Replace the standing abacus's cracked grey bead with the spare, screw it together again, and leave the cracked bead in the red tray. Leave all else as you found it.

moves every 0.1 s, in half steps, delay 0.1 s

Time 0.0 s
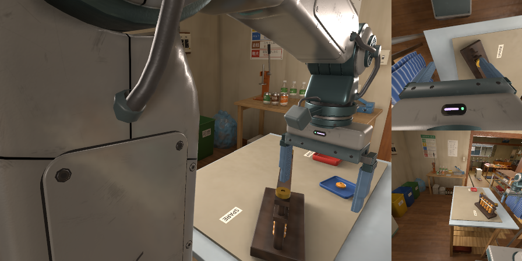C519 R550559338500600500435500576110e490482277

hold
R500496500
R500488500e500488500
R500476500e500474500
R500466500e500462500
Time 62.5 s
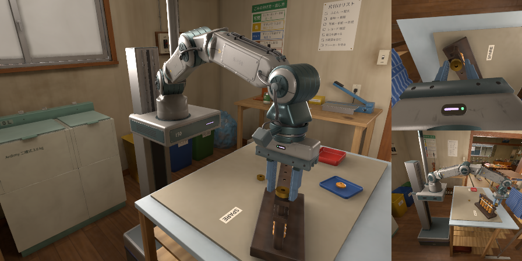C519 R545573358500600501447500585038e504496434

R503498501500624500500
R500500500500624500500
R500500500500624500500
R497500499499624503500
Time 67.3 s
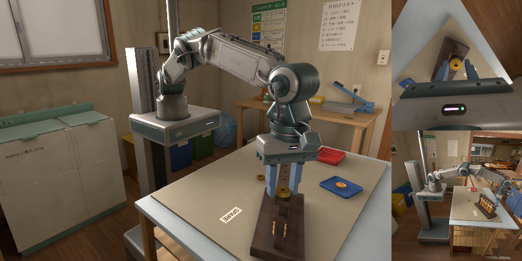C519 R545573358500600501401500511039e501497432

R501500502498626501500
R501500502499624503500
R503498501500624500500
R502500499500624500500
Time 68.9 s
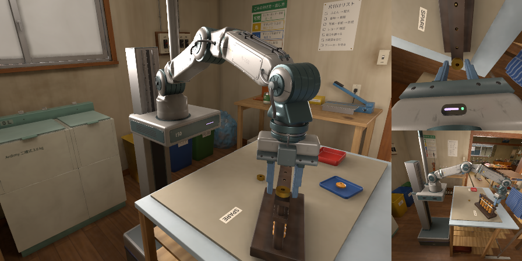C519 R546573358500600501584500446039e515496438

R500500500500624500500
R500500500498624501500
R500500500498624501500
R500500500500622500500
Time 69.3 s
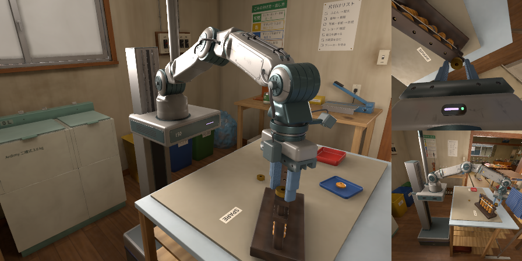C519 R546573358500600500510500401039e518497440

R500500500500606500472
R500500500500524500500
R500500500500434500500
R500498500500386500500
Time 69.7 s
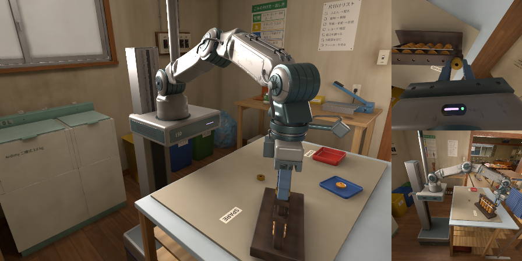C519 R545573358500600501489501401027e518498440

R500498500500376500500
R500498500502376499500
R498498501502376499500
R498498501502376499500
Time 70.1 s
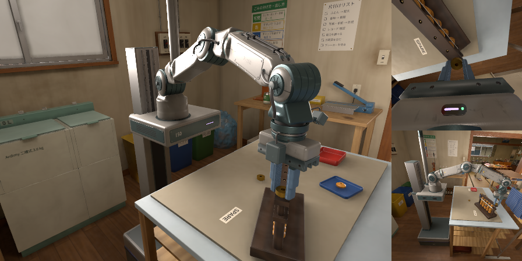C519 R546573358500600500571500430027e515496439

R499498503502376499500
R499498503502376499500
R498500504503376501500
R498500504503376501500
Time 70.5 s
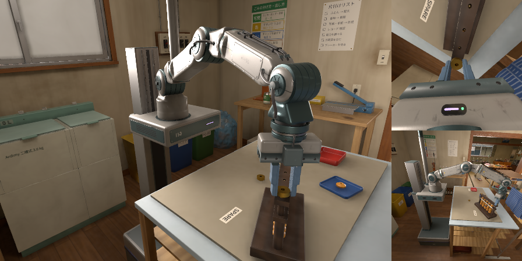C519 R546573358500600500599500512027e512496437

R497500502503376501500
R497500502503376501500
R495500503503376501500
R495500503503376501500
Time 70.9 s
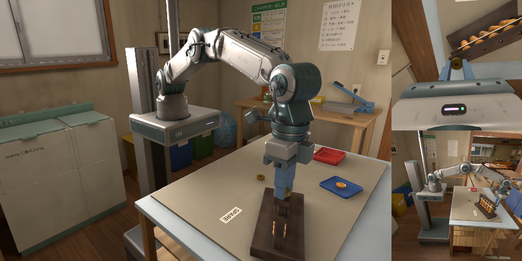C519 R546573358500600500553500585027e509496436

R495500503503376501500
R494500501501376502500
R494500501501376502500
R496500500501376502500
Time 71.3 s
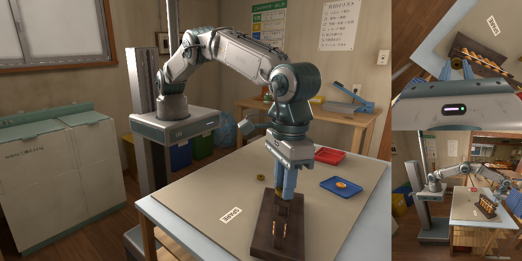C519 R546573358500600500466500594027e505496435

R496500500501376502500
R495500499501376502500
R495500499501376502500
R495500499501376502500
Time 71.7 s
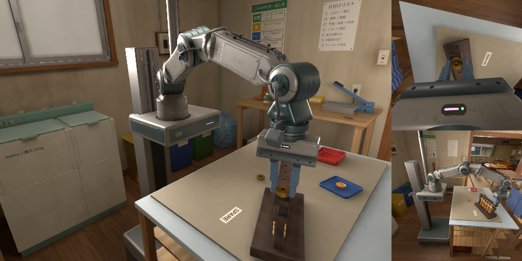C519 R546573359501600500405500532027e502496433

R496500498501384502500
R496500498501426502500
hold
hold
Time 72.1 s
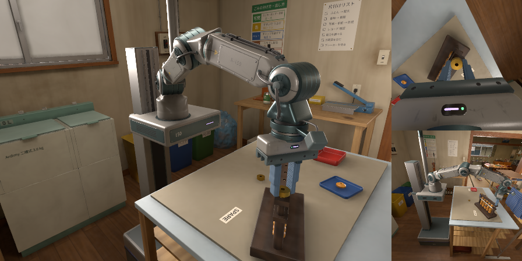C519 R546573359500600501403500477027e500497432

R496500498500500500500
hold
hold
R496500498499552503512
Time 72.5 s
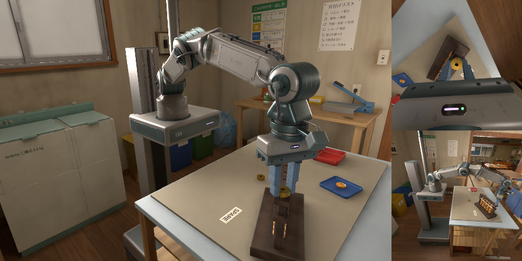C519 R546573359500600501403501476027e500497432

R496500498499602503500
R496500498498624501500
R501500502500624500500
R501498502500624500500
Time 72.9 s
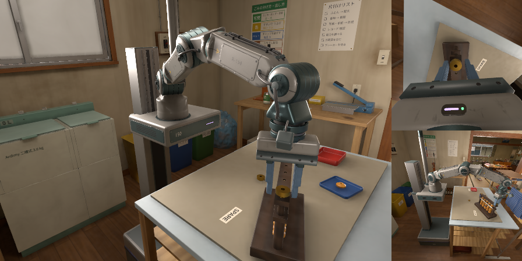C519 R545573358500600500415500553039e502496433

R502498499500624500500
R503500501498624501500
R503500501498624501500
R501500502500624500500e509500504
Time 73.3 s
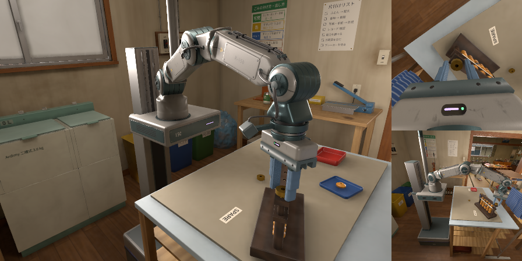C519 R546573358500600500489500599039e506496435

R500500500500624500500
R497500499500624500500
R497500499500624500500
R500500500500624500500
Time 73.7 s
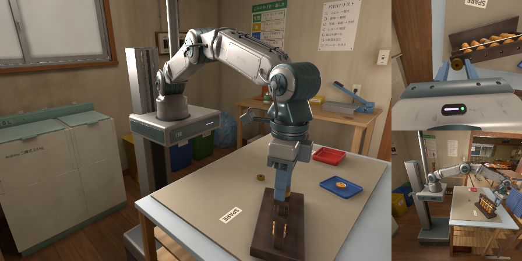C519 R546573358500600500571500571039e509496436

R500500500500624500500
R501500502500624500500
R500500500500624500500
R500500500498624501500
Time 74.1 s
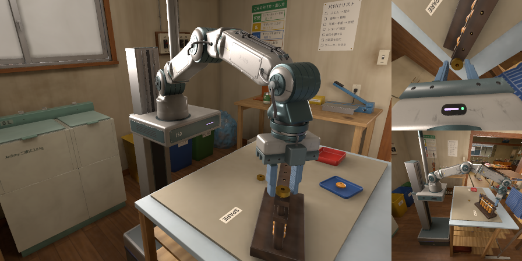C519 R546572358500600501599500488039e512496437

R500500500498624501500
R500500500500624500500
R498500501500624500500
R500500500500624500500
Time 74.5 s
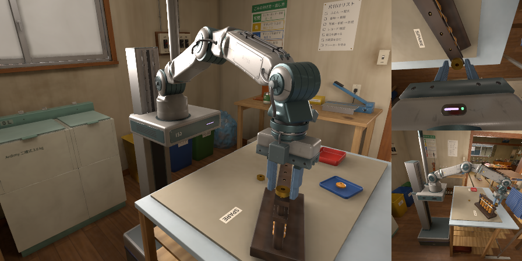C519 R545573358500600500553500415039e515497439

R500498500500624500500
R500498500500624500500
R500500500500608500472
R500500500500524500500
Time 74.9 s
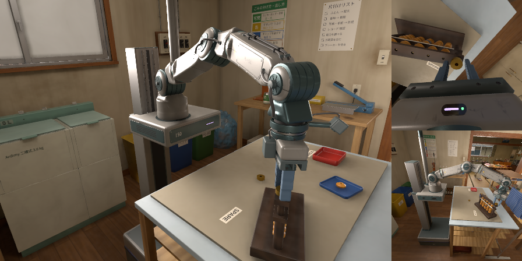C519 R546572358500600501470501405029e518498440

R500500500500432500500
R500500500500386500500
R500500500500376500500
R500500500500376500500
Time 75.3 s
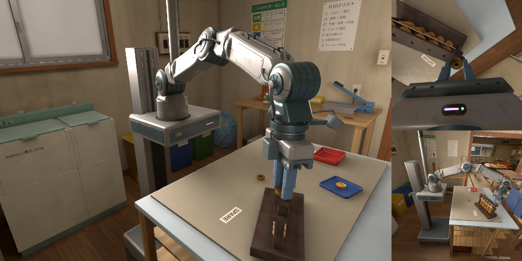C519 R546572358500600500533500406029e516497439

R498500501500376500500
R498500501502376499500
R498500501502376499500
R498500501502376499500
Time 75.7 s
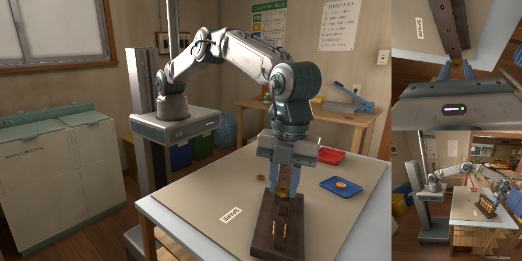C519 R546572358500600500595500467029e513496438

R498500501500376500500
R497500502500376500500
R497502502502376499500
R497502502503376501500
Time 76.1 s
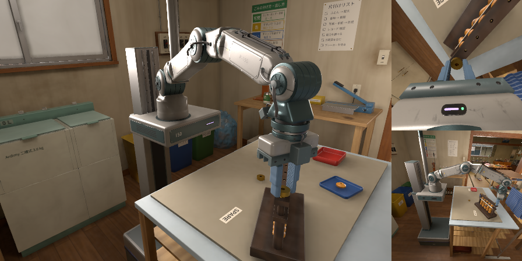C519 R546572358500600500590500544029e510496437

R497502502503376501500
R497500502502376499500
R497500502502376499500
R496500500503376501500
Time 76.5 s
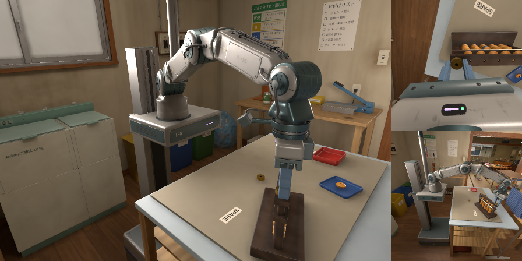C519 R546572358500600500510500599029e506496435

R496500500501376502500
R496500500500376500500
R496500500502376499500
R496500500501376502500
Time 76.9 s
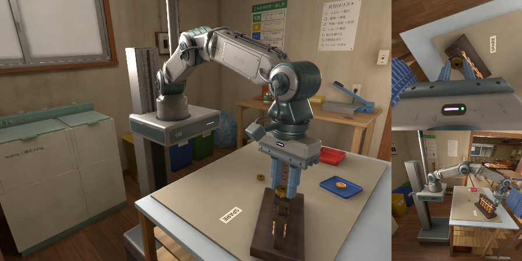C519 R546572358500600500429500570029e503496434

R496500500501376502500
R495498499501376502500
R496496498501384502500
R497496499500426500500
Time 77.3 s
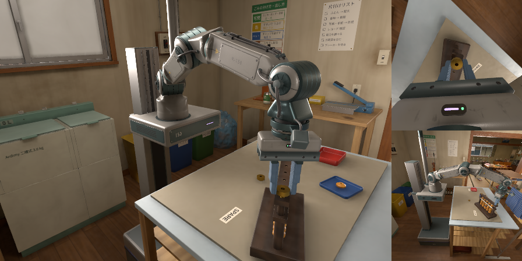C519 R546572358500600500400500499029e501497432

R497496499500472500500
hold
hold
R496488500
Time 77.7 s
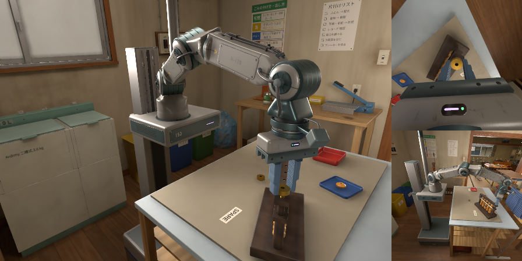C519 R546571359500600501403500477029e500498432

R489478509500504500500
R469488530500516500500
R448506554500532500500
R436526570500554500500
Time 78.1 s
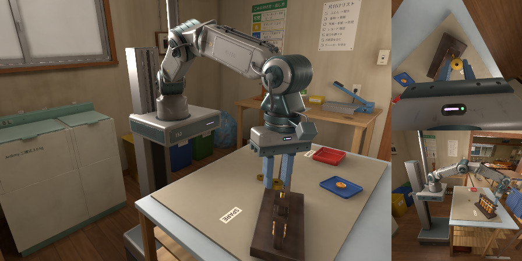C519 R540570364500600500401500488029e493487435

R432538574500574500500
R431550575500582500500
R430554575500584500500
R432556574500584500500
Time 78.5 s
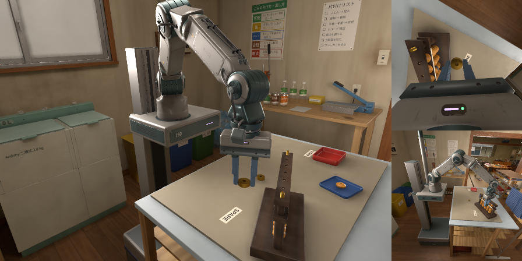C519 R525580379500600500410500543029e487473443

R435556571500584500500
R436560570502584499500
R436562570502586499500
R437564567501586502500
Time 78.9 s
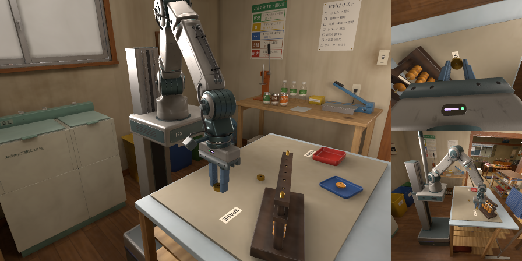C519 R511592394501600500452501588029e486468448

R439568566501582502500
R445572560500572500500
R451572552500558500500
R469564534500534500500
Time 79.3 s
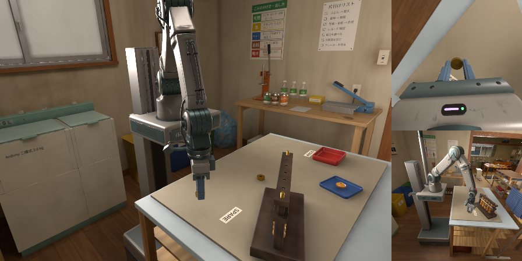C519 R499607406500600500503500600029e488470446

R485552518500514500500
R494534506
R498518501
R500506500
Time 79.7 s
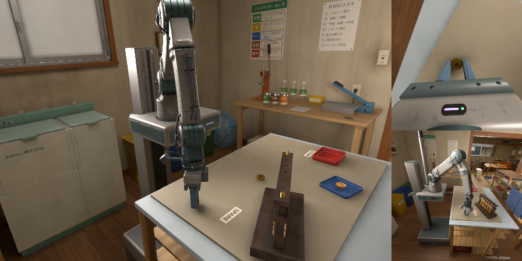C519 R497615409500600500509500600029e488475442

hold
hold
R500502500501500502513
hold
hold
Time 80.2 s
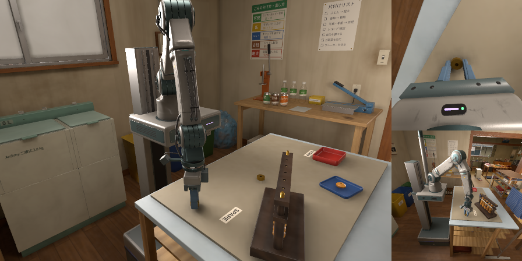C519 R497615409500600500509500600041e489475442

hold
R501488502
R503470501
R513448495500512500504
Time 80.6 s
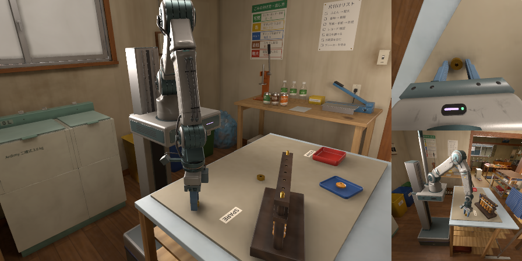C519 R497614409500600500509500600042e489473443

R531426486500530500500
R550418478500550500500
R564420474500568500500
R572428469500580500500
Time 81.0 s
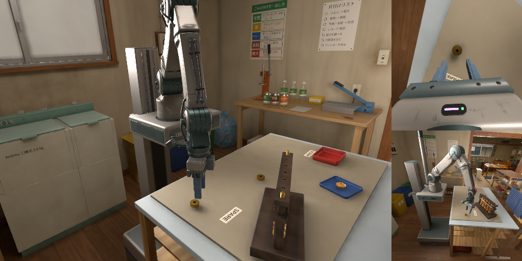C519 R505599406500600500535500594046e495465453

R577432469500582500500
R580436467500582500500
R580440467499582498500
R581444464500582500500
